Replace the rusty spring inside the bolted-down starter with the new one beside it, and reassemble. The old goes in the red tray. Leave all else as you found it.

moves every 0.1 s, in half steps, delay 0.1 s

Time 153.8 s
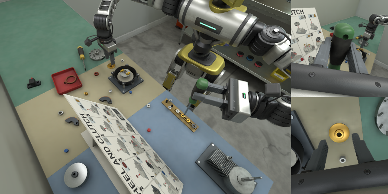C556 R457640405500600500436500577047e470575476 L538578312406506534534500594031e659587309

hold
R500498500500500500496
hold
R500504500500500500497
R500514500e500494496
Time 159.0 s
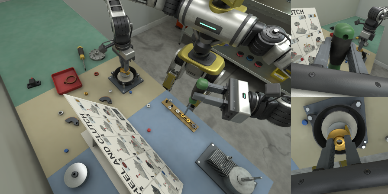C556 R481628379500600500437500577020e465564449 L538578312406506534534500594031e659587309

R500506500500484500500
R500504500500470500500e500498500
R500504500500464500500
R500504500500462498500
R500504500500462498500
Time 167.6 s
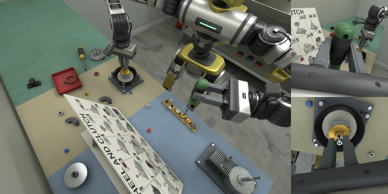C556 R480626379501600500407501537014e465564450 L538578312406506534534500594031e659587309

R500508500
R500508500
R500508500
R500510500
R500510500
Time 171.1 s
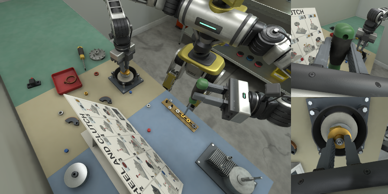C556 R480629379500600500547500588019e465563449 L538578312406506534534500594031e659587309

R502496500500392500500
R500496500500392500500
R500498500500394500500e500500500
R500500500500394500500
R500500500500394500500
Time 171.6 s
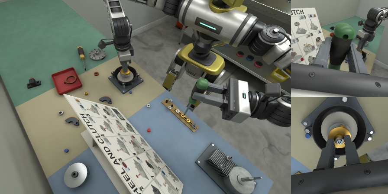C556 R480628379500600500453500588019e465564449 L538578312406506534534500594031e659587309

R500500500500394498500
R500500500500392498500
R500500500500392500500e500500500
R500500500500394500500
R500500500500394500500
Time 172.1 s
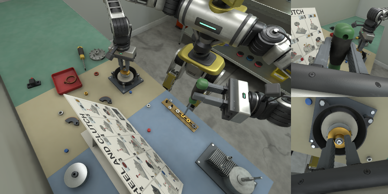C556 R480628379500600500401500510019e465565449 L538578312406506534534500594031e659587309

R500500500500394500500
R500500500500392500500e500500498
R500500500500392500500
R500500500500394500500
R500500500500394500500
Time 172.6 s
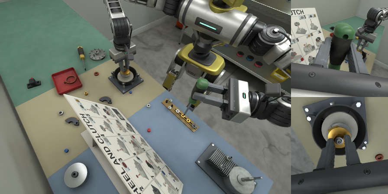C556 R480629379500600501436500423019e464567449 L538578312406506534534500594031e659587309

R500500500500392500500e500502500
R500500500500392500500
R500500500500394500500
R500502500500394500500
R500504500500394500500e500500500
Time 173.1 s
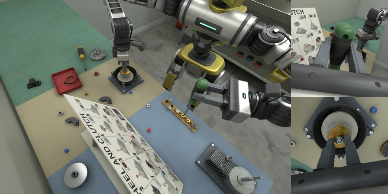C556 R480629379499600500528500404019e464568449 L538578312406506534534500594031e659587309

R500504500500394500500
R500502500500400500500
R500502500500436500500
R500502500500476500500
hold
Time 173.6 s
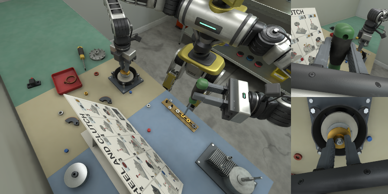C556 R480629379499600500582500443019e464569449 L538578312406506534534500594031e659587309

R500500500500500500481
hold
hold
hold
R500500500500508500500
R500500500500544500500
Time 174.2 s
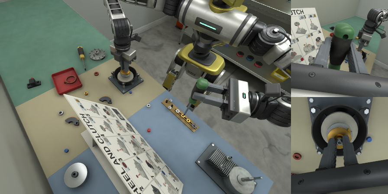C556 R480629379499600500582500442014e464569449 L538578312406506534534500594031e659587309

R500500500500584500500e502492496
R500500500500602500500
R500500500500606500500
R500500500500608500500
R500500500500608500500e500494502
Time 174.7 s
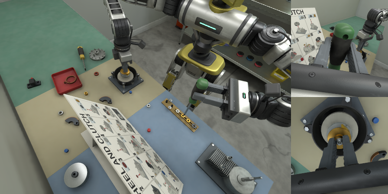C556 R480629379499600500516500401014e464568449 L538578312406506534534500594031e659587309

R500500500500608500500
R500500500500608500500
R500500500500606500500
R500500500500606500500e502492498
R500500500500608500500
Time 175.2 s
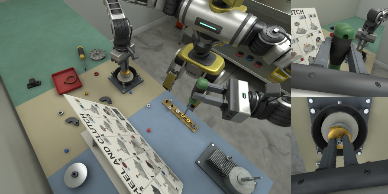C556 R480630379500600501427500432014e464567449 L538578312406506534534500594031e659587309

R500500500500608500500
R500500500500608500500
R500500498500608500500e502490498
R500500498500608500500
R500500498500606500500
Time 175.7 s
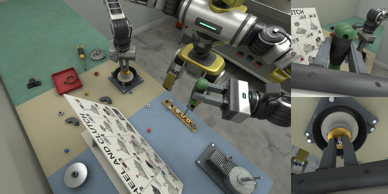C556 R481630379501600501403501523014e465565449 L538578312406506534534500594031e659587309

R500500500500606500500
R500500500500608502500
R498500498500608502500e502490498
R498500498500608500500
R498500498500608500500
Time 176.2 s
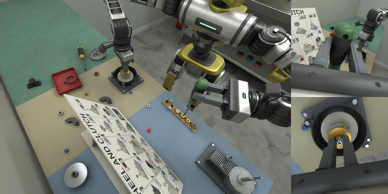C556 R481630379501600500475500597014e465564449 L538578312406506534534500594031e659587309

R498500500500608500500
R498500500500606500500
R498500500500606500500e502492500
R498500500500608500500
R498500500502600500500
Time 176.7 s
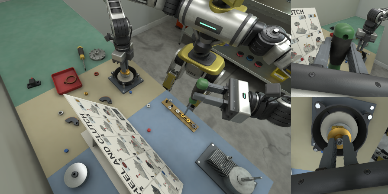C556 R481630379500600499559500581014e465563449 L538578312406506534534500594031e659587309

R498500500500564500500
R498500500500524500500
hold
hold
R498500500500500500510
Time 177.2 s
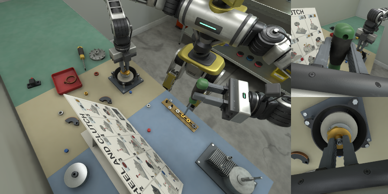C556 R481630379500600499585500553014e465563449 L538578312406506534534500594031e659587309

R498500500500500500505
hold
hold
R502500500500476500500
R502498500500436500500e500498500
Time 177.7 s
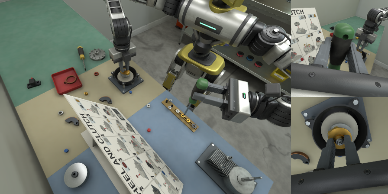C556 R480630379500600499581500558019e465563449 L538578312406506534534500594031e659587309

R500498500500406500500
R500496500500396502500
R500498500500394502500
R500496500500394500500e500500500
R500498502500394500500
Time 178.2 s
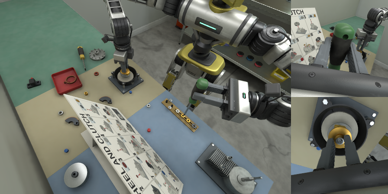C556 R480629379500600500503500600019e465564449 L538578312406506534534500594031e659587309

R500498500500394500500
R500500500500394500500
R500500500500396500500e500500500
R500500502500396500500
R500500500500394500500
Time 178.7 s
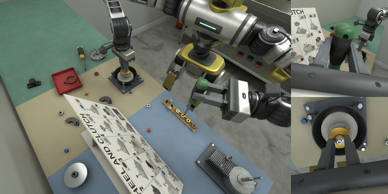C556 R480629379501600500420500560019e465565449 L538578312406506534534500594031e659587309

R500500500500394500500
R500500500500394500500
R500500500500394500500e500500498
R500500500500396500500
R500500500500396500500
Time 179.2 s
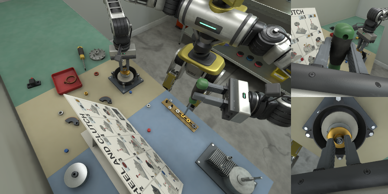C556 R480629379500600500405500468019e464566449 L538578312406506534534500594031e659587309

R500502500500394500500
R500500500500394500500e500500500
R500500500500394500500
R500500500500394500500
R500500500500394500500
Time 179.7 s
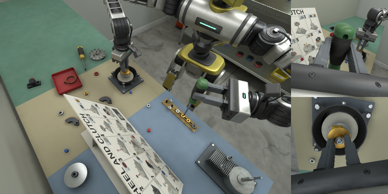C556 R480629379500600500473500404019e464567449 L538578312406506534534500594031e659587309

R500500500500396500500e500502500
R500502500500396500500
R500504500500394500500
R500504500500394500500
R500502500500418500500e500500500
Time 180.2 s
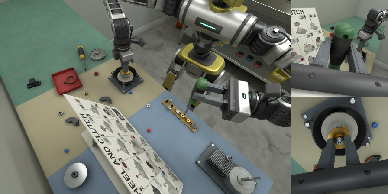C556 R480629379499600500564500423019e464569449 L538578312406506534534500594031e659587309

R500502500500458500500
hold
hold
R500500500500502500481
hold
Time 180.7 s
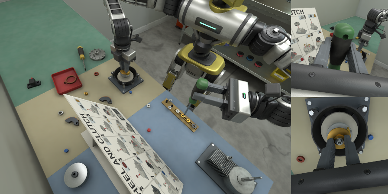C556 R480630379499600500577500436014e464569449 L538578312406506534534500594031e659587309

hold
hold
R500500500500524500500
R500500500500564500500
R500500500500594500500
R500500500500604500500e502490498
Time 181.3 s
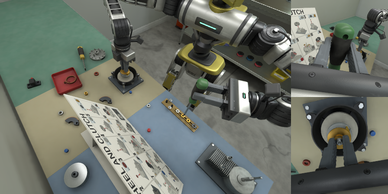C556 R480630379499600500545500411013e464569449 L538578312406506534534500594031e659587309

R500500500500604500500
R500500500500604500500
R500500500500606500500
R500500500500606500500
R500500500500606500500e500494502
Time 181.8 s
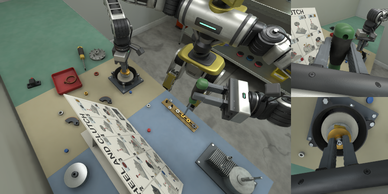C556 R480630379500600500462500408013e464568449 L538578312406506534534500594031e659587309

R500500500500606500500
R500500500500606500500
R500500500500606500500
R500500500500606500500e502490500
R500500500500606500500
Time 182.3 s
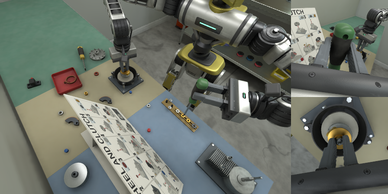C556 R480630379500600501402500479013e464566449 L538578312406506534534500594031e659587309

R500500498500604500500
R500500498500604500500
R500500498500606500500
R500500500500606500500e502490500
R500500500500606500500
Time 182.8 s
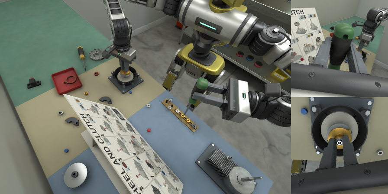C556 R481630379501600500427500569013e465565449 L538578312406506534534500594031e659587309

R498500500500606500500
R498500500500606500500
R498500500500606500500
R498500500500606500500e502492500
R498500500500606502500
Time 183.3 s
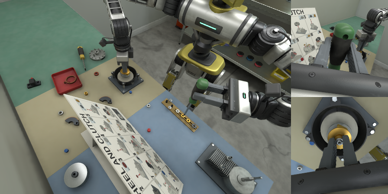C556 R481630379501600499516500599013e465564449 L538578312406506534534500594031e659587309

R498500500500606502500
R498500500500604500500
R498500500500582500500
R498500500500542500500
hold
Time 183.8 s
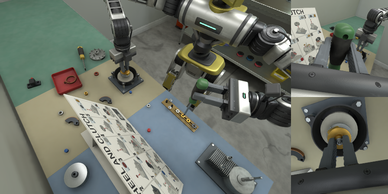C556 R481630379500600499584500554013e465564449 L538578312406506534534500594031e659587309

hold
R498500500500500500510
R498500500500500500505e502492498
hold
hold
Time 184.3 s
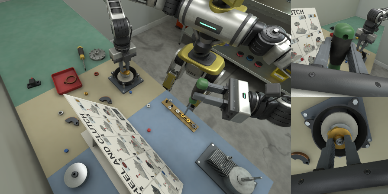C556 R480630379500600499585500552018e465563449 L538578312406506534534500594031e659587309

R502500500500492500500
R500498500500454500500
R500498500500412500500
R500496500500392500500
R500496502500388500500e500502500
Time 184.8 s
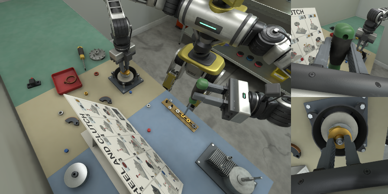C556 R480629379500600499556500583018e465564449 L538578312406506534534500594031e659587309

R500496500500386500500
R500498500500386500500
R500500500500388500500
R500500500500388500500e500500500
R500500500500388500500
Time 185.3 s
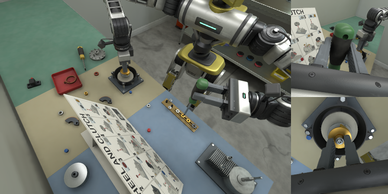C556 R480629379501600500458500591018e465565449 L538578312406506534534500594031e659587309

R500498500500388500500
R500500502500388500500
R500500500498388500500e500502500
R500500500498388500500
R500500500500386500500
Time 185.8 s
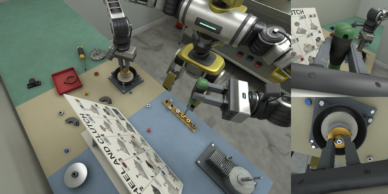C556 R480629379500600500401500511018e464566449 L538578312406506534534500594031e659587309

R500500500500386500500
R500500500500388500500e500502498
R500500500500388500500
R500500500500388500500
R500500500500388500500
